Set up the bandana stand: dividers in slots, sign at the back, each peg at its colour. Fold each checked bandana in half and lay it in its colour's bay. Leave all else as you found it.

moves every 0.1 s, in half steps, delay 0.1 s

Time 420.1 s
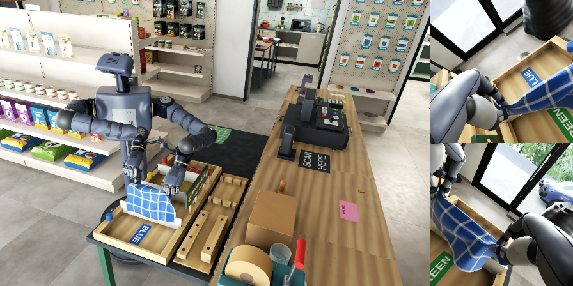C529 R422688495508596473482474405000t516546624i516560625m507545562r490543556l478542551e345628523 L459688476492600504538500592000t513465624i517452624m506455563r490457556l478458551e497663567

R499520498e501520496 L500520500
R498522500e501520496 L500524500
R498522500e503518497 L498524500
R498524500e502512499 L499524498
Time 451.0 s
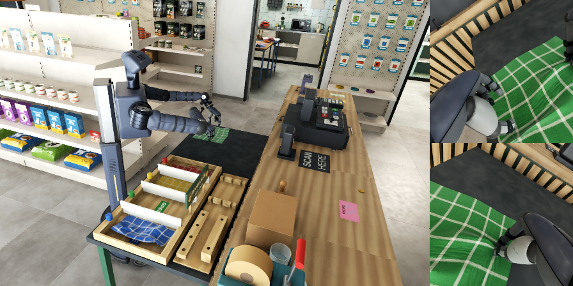C529 R502727684509598516593498463000t515542626i517555627m507544568r490541559l479540554e484670606 L509721726495598483406501533032t515485624i515421625m507457574r490460566l479461559e411679755

R500494500m500500497l500500498 L502496499
R500488500r500501498l500501498 L504496499
R498480500m500501498 L504494499
R498476501r500502499 L505492497
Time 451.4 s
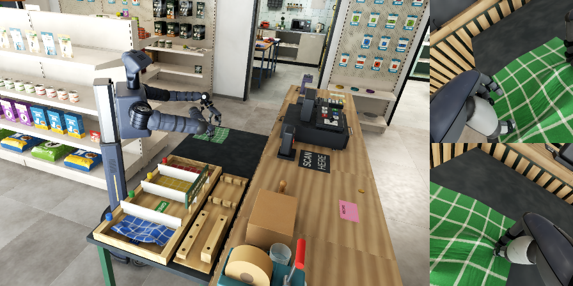C529 R502726684509598516593498463000t515542626i517555627m507544564r490542556l478541552e485670606 L510721726495598483406501533032t515485624i515421625m507457574r490460566l479461559e412679754

R498476501 L507492497
R498476501 L507494497
R498478500 L507494497
R498482500 L505494497
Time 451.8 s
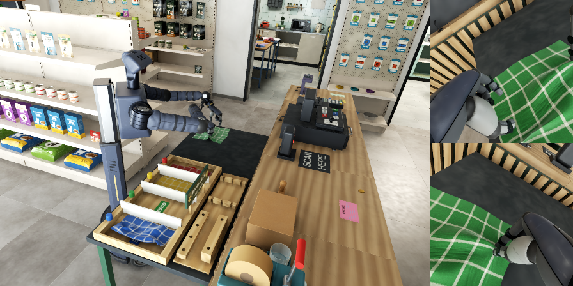C529 R501721684509598517593498463000t515542626i517555627m507545563r490543556l478542551e485668606 L511720725495598483406501533032t515485624i515421625m507457574r490460566l479461559e413678754

R498486500 L502494499
R498488500 L502496499
hold
hold
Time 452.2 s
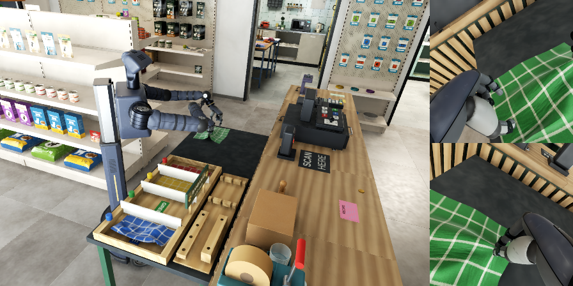C529 R501717684509598517593498463000t515542626i517555627m507545563r490543556l478542551e485667606 L512718725495598483406501533032t515485624i515421625m507457574r490460566l479461559e414678754

hold
R502498500
R504496499
R507494497 L502500499
R512492495 L504500499
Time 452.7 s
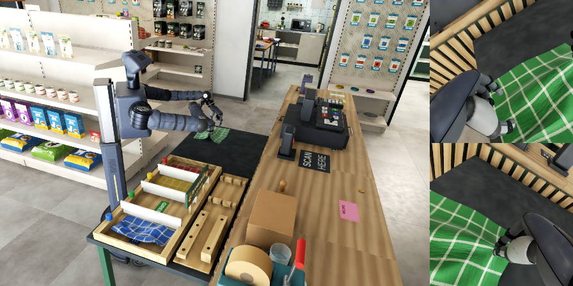C529 R501717684509598516593498463000t515542626i517555627m507545563r490543556l478542551e485666606 L512718725495598483406501533032t515485624i515421625m507457574r490460566l479461559e414678753

R514490493 L505500497
R516490493
R514490495 L502498499
R511492496 L504498499
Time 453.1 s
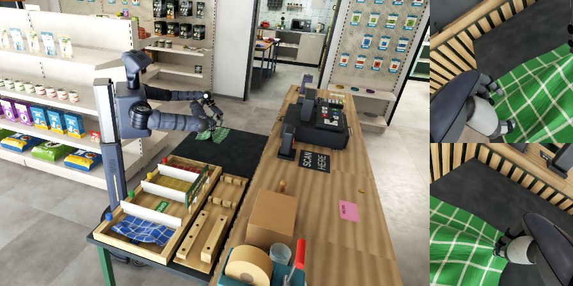C529 R504715683509598517593498463000t515542626i517555627m507545563r490543556l478542551e486665605 L513719724495598483406501533032t515485624i515421625m507457574r490460566l479461559e415678753

R507494497
R505496497e502490499
L500500500
hold
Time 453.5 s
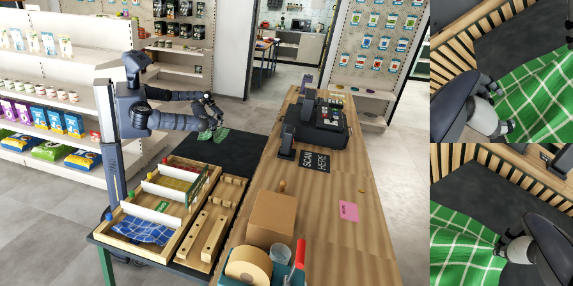C529 R506714682509598516593498463000t515542626i517555627m507545563r490543556l478542551e487664604 L513718724495598483406501533032t515485624i515421625m507457574r490460566l479461559e415678753

R500500500
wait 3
L500502500t500498500i500502500
L500504498t500491499i500509499m500500499r500500498l500500499
L500506498t500498500i500502500m500499500r501500500l500501500
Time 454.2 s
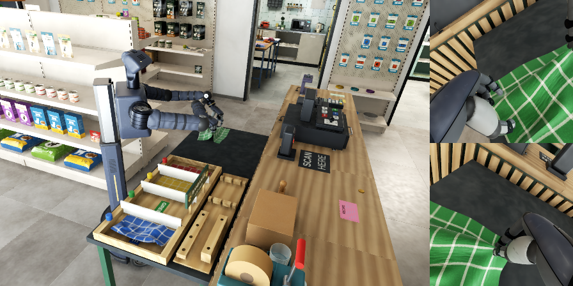C529 R506713682509598516593498463000t515542626i517555627m507545563r490543556l478542551e487663604 L513719724495598483406501533031t515485624i515421625m507457574r490460566l479461559e416678753

L499508496t500490499i501509499m500500499r500500499l501500499
L499510496t500502500i500498500m500500501r500500501l501500501
L501512496499500498500
L501512496
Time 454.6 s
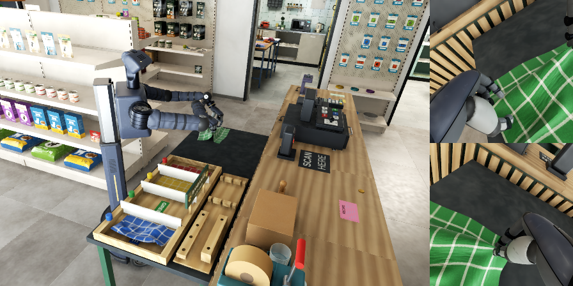C529 R506714682509598516593498463000t515542626i517555627m507545563r490543556l478542551e487663604 L513720724495598483406501533020t515477624i516429625m507457573r490460565l479461559e415679752

L501512496i500498501
L501508496
hold
hold
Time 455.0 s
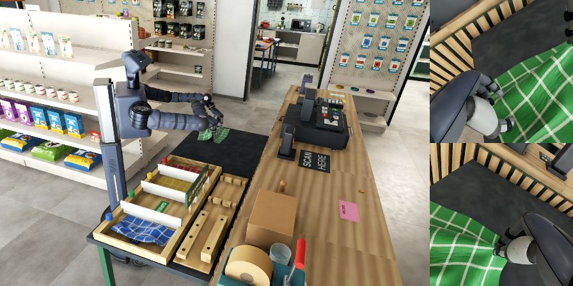C529 R506714682509598516593498463000t515542626i517555627m507545563r490543556l478542551e487663604 L514723723496598482406502533027t515482624i515424626m507457574r490460566l479461560e415680752

hold
L500500500
hold
R498500500 L498502500
R496500501 L498504500
R493500503 L498506500
R491500504 L500506500
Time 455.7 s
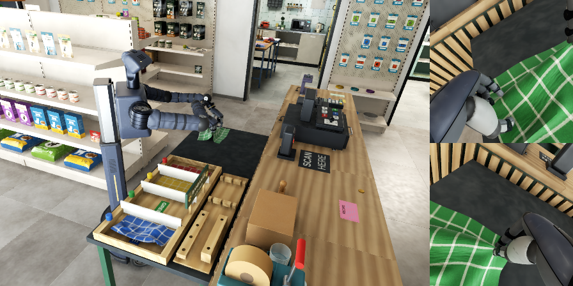C529 R506714683509598516593498463000t515542626i517555627m507545563r490543556l478542551e487663604 L514723723496598482406502533027t515482624i515424626m507457574r490460566l479461560e415680752

R488502505 L500508500
R488502505 L498510500
R488500505 L498510500
R488500505 L498510500
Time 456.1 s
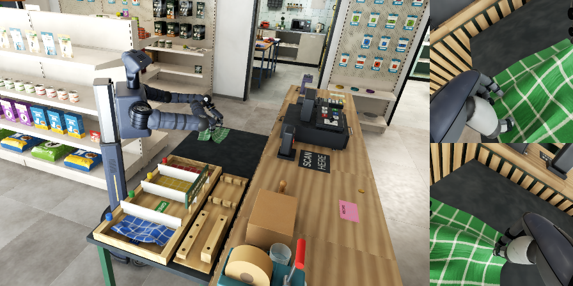C529 R504714684509598517593498463000t515542626i517555627m507545563r490543556l478542551e486664605 L513725723496598482406502533027t515482624i515424626m507457574r490460566l479461560e415681751

R489500504 L500508500
R491502502 L500506500
R495500503 L500504498
R498500501
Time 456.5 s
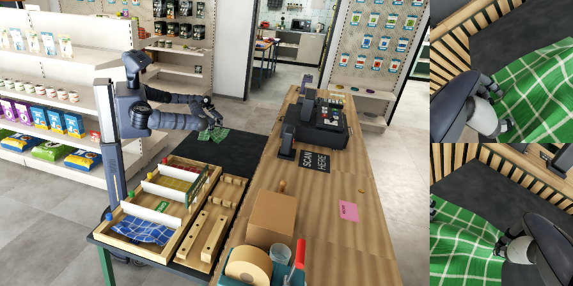C529 R502714684509598516593498463000t515542626i517555627m507545563r490543556l478542551e486664607 L513727723496598482406502533027t515482624i515424626m507457574r490460566l479461560e415682751

hold
L498502500500498500500
hold
Lt501500501
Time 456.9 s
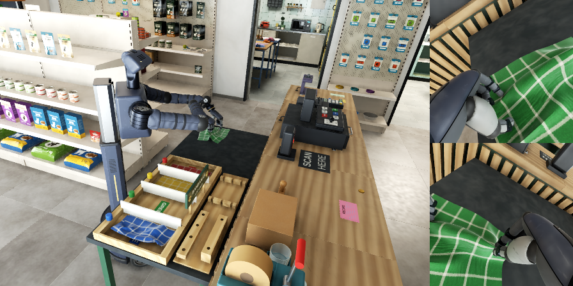C529 R501714685509598516593498463000t515542626i517555627m507545563r490543556l478542551e486664607 L513727723496598482405502532027t515482624i515424626m507457574r490460566l479461560e415682751

L500502500
Lt501496501i500506500
Lt501495500
Lt501494500i500506500
Lt500494500i499506500
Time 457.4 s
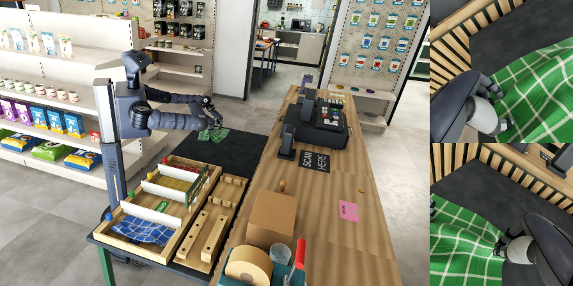C529 R501714685509598516593498463000t515542626i517555627m507545563r490543556l478542551e486664607 L513727723496598482405502532023t515481625i515429626m507457574r490460566l479461560e414682751

Lt500494500i500506500
Lt500493499i500507499
Lt501491499i501507500
Lt500496499i500506500
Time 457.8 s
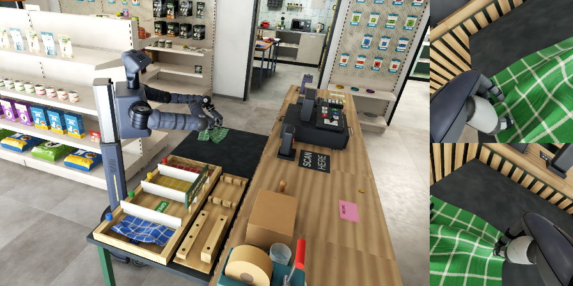C529 R501714685509598516593498463000t515542626i517555627m507545563r490543556l478542551e486664607 L513727723496598482405501532017t515478625i515436625m507457574r490460566l479461560e414682751

Li500505500
Li501506500
Li501506500
Li501506500
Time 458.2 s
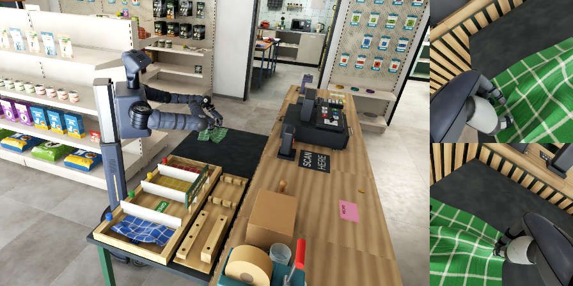C529 R501714685509598516593498463000t515542626i517555627m507545563r490543556l478542551e486664607 L513727723496598482405502532012t515477625i516443626m507457574r490460566l479461560e414682751

Li501506499
Li501506499
Li500505499
hold
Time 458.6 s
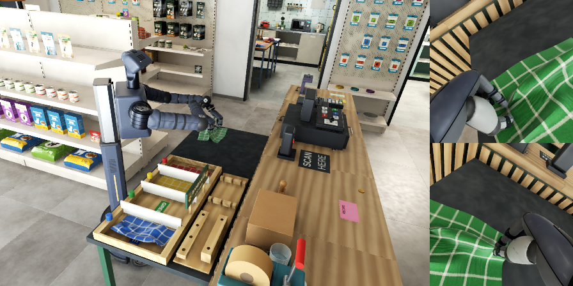C529 R501714685509598516593498463000t515542626i517555627m507545563r490543556l478542551e486664607 L513727723496598482405502532009t515477625i517450625m507457574r490460566l479461560e414682751

Lt500492499i500504499l500500499
Lt501481496i502511495m500500497r500500497l500500498
Lt502474493i503518491l500500497
Lt502478493i503516491m500500497r500500497
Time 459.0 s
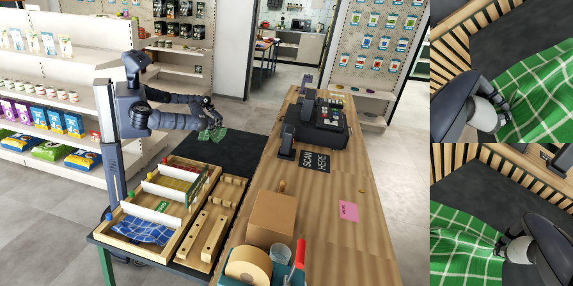C529 R501714685509598516593498463000t515542626i517555627m507545563r490543556l478542551e486664607 L513727723496598482405502532000t515468623i518458622m507457573r490460565l479461558e414682751

Lm500500497r500500497l501500497
Lt503481494i503515492m500500497r500500497
Lm500500497r500500497l501499498
Lt503480494m500500497r500500497l500500498
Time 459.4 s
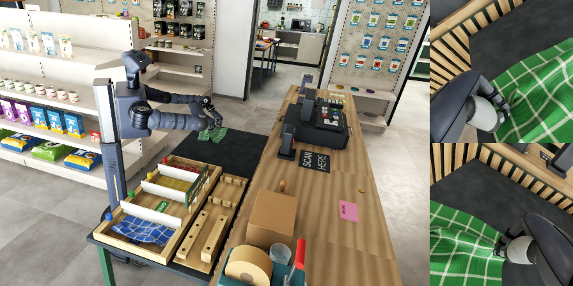C529 R501714685509598516593498463000t515542626i517555627m507545563r490543556l478542551e486664607 L513727723496598482405502532000t514466623i518458622m507457569r490460561l479461555e414682751

Lm500500497l500500498
L500498500m500500497r500499497l500500498
Lt503480493m500500497l500499498
L502494500t504480493m500499498
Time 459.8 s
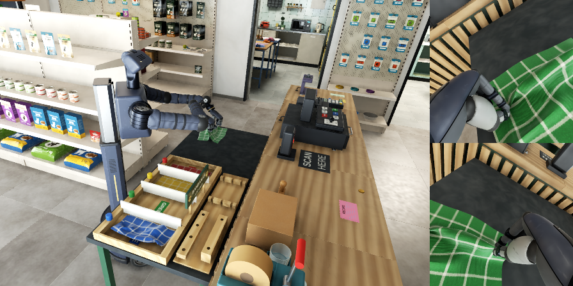C529 R501714685509598516593498463000t515542626i517555627m507545563r490543556l478542551e486664607 L513727723496598482405502532000t513466624i518458622m507456565r490459558l479460553e414682751

L502490499m500499498r499499499l500499499
L502486499m500499499l500499499
L500486498m500499499r500499499
L502486499r500498499
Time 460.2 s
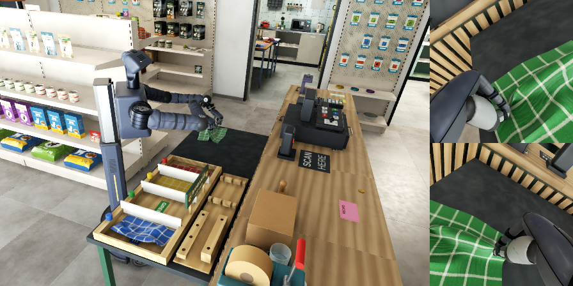C529 R501714685509598516593498463000t515542626i517555627m507545563r490543556l478542551e486664607 L514725723496598482405502532000t513466624i518458622m507455563r490458557l478459551e415681751

L502488499
L500490500
L500492500
L500494500i502512494
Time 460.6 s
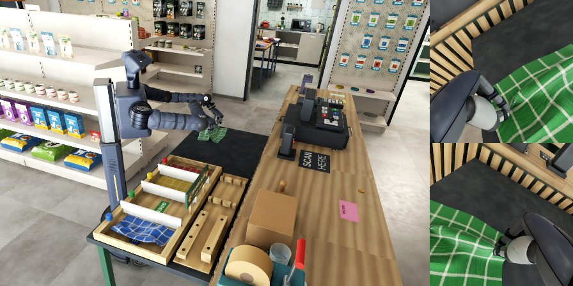C529 R501714685509598516593498463000t515542626i517555627m507545563r490543556l478542551e486664607 L514723723496598482405502532000t513466624i518458622m507455563r490457556l478459551e415680752

Lt503488496i501505497m500499498r500499498l500499499
Lt502497499i500496501l500499498
Lt502499499i500496501m500501501r500500501l500500501
Li500497501m500502504r500502503l501501503
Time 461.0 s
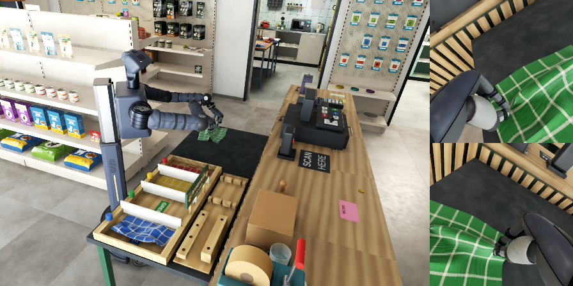C529 R501714685509598516593498463000t515542626i517555627m507545563r490543556l478542551e486664607 L514722723496598482405502532000t513465623i518454624m507454561r490456554l478458550e415680752

Lt501501500i500496501m500502504
R500498500 Lt500508501i498486503m500501506r500502503l501501503
R502496499 Lt500516502i497475502m500501507r500502507l501502505
R504496499 Lt501517501i498474500m500501508r500501505l501502506
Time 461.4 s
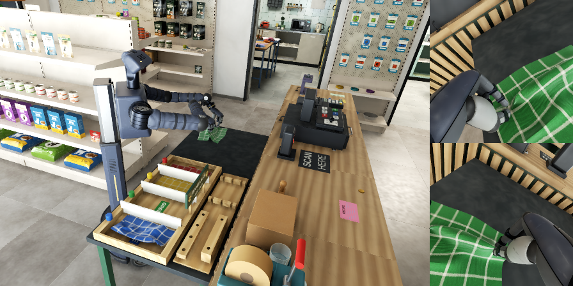C529 R501714685509598516593498463000t515542626i517555627m507545563r490543556l478542551e486664607 L514722723496598482405502532004t514469624i517444626m507456567r490459559l479459553e415680752

R505494497 L500498500t501512500i499483499m500500503l500501505
R505492495 Lm500500502r500500502l500500502
R507492496 L502498499t500502500m500499502r500500502l500500501
R507494496 L502498499t500500501r500500502
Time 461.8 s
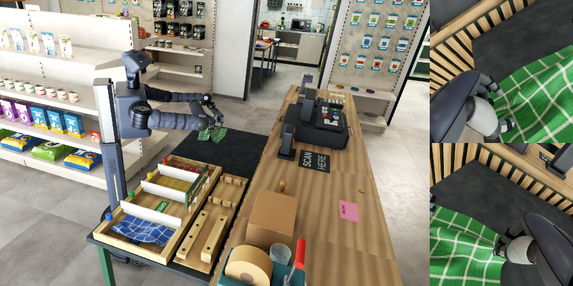C529 R502713684509598517593498463000t515542626i517555627m507545563r490543556l478542551e486664606 L514722723496598482405502532029t515484624i515423626m507457573r490460564l479461559e415680752

R507492497 Lt500499500r500500502
R507492497 L500498500t500499500
R507492497
R505492495
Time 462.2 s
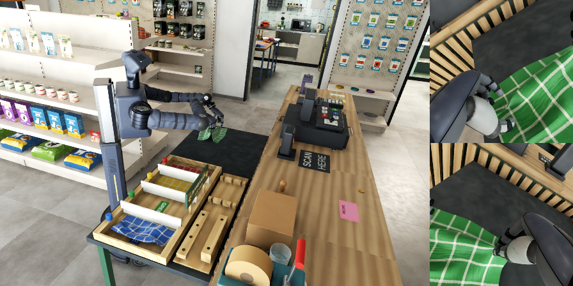C529 R504711684509598516593498463000t515542626i517555627m507545563r490543556l478542551e487663605 L514722723496598482405502532029t515483624i515423626m507456574r490460566l479461559e416680752

R505492495 L500498500
R507492497
R507494497 L500498498
R505494497 L500498498i500501500
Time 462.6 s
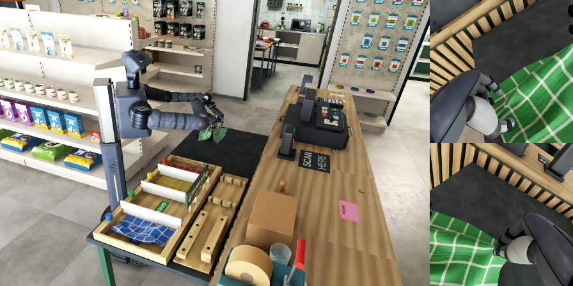C529 R505709683509598517593498463000t515542626i517555627m507545563r490543556l478542551e487662605 L514721723496598482405502532029t515483624i515423626m507456574r490460566l479461559e416680752

R505494497
L500498500
hold
hold
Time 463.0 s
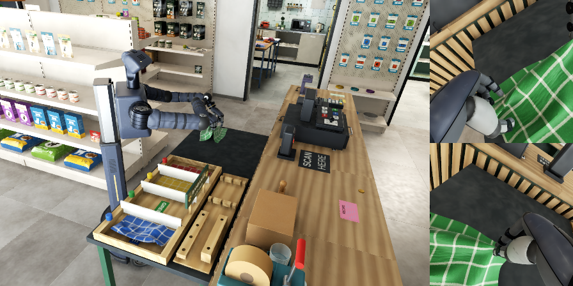C529 R506709682509598517593498463000t515542626i517555627m507545563r490543556l478542551e487662604 L514721722496598482405502532028t515483624i515424626m507456574r490460566l479461559e416680752

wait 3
L500502498t500497500i500503500
L502504499t501490499i501510499m500500498r500500498l500500499
L505510497t500496499i500504499m500500499r499500500l500500501
L507512497t500501500i500498500m499500500
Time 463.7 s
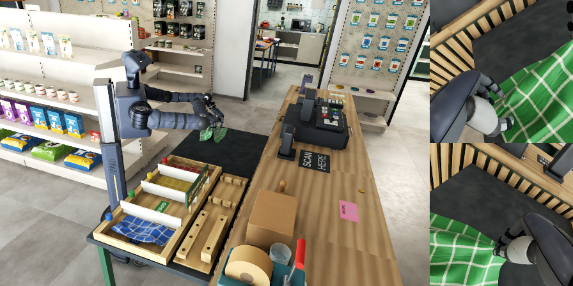C529 R506709682509598516593498463000t515542626i517555627m507545563r490543556l478542551e487662604 L515722722496598482405502532020t516478624i516430625m507456573r490460565l479461559e416680751

L509512496i499495501m500500501r500500501l500500501
L509512498m500500501
L507510497
L502506499
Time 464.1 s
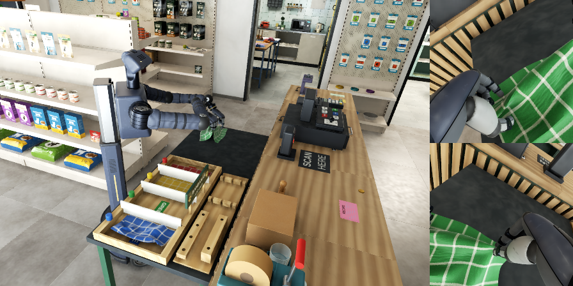C529 R506709682509598516593498463000t515542626i517555627m507545563r490543556l478542551e487662604 L517724722496598482405502532025t515480624i515425626m506456574r490460566l478461560e418681750

hold
L500500500t500495500i500506499
Li500507499
Lt500495500i500506500
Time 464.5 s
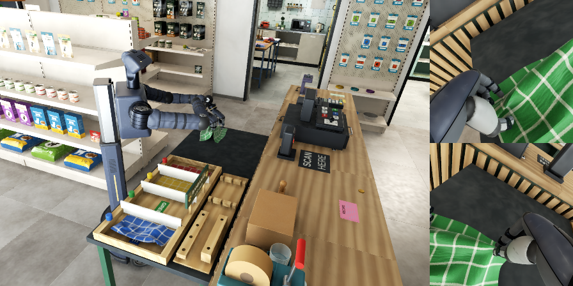C529 R506709682509598516593498463000t515542626i517555627m507545563r490543556l478542551e487662604 L517725722496598482405502532021t515478624i515428625m506456574r490460566l478461560e418681749

Lt500496500i500504500
Lt500496500i500504500
Lt500496500i500505500
Lt500496500i500505500
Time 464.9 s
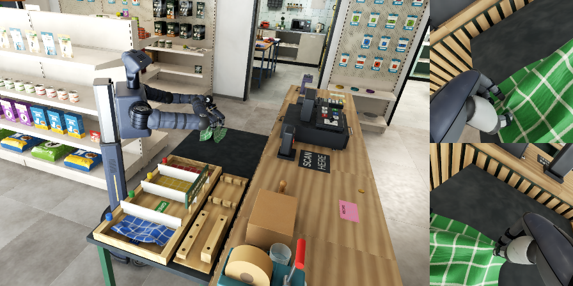C529 R506709682509598516593498463000t515542626i517555627m507545563r490543556l478542551e487662604 L517725722496598482405502532013t515473624i515434625m506456574r490460566l478461560e418681749

Lt500496500i500505500
Lt499496500i500505500
Lt500496500i501505500
Lt500496500i501505500
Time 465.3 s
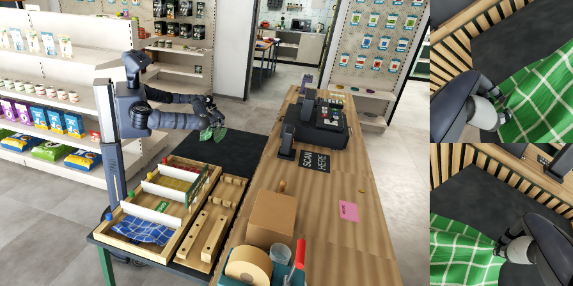C529 R506709682509598516593498463000t515542626i517555627m507545563r490543556l478542551e487662604 L517725722496598482405502532005t515468624i516440626m506456574r490460566l478461560e418681749

Lt500496500i501505500
Lt500496500i500505500
Lt500495500i501505500
Lt500495500i501506499
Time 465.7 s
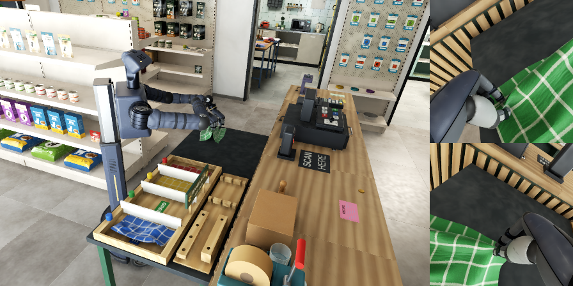C529 R506709682509598516593498463000t515542626i517555627m507545563r490543556l478542551e487662604 L517725722496598482405502532000t515464624i516446626m506456574r490460566l478461560e418681749

Lt500495500i501506499
Lt500494500i501506498
Lt500493499
Lt500492497i500507498
